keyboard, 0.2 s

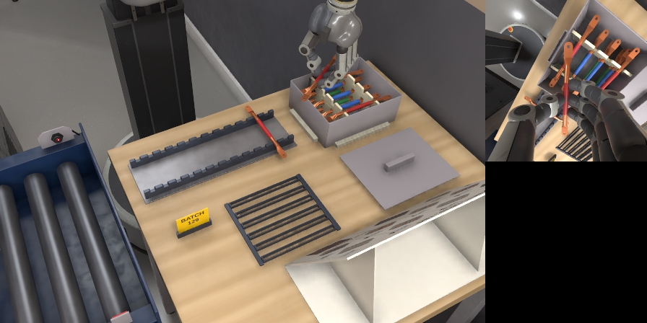R 183 726 917, -9 100 5, 85 10 -53, 4, tips 0 -14 176, 30 12 178, 0 13 178, -30 13 178. Base. Camera 1714, -1 75 66, 100 1 0

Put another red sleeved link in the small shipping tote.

> d28 f8 w14 e15 x4
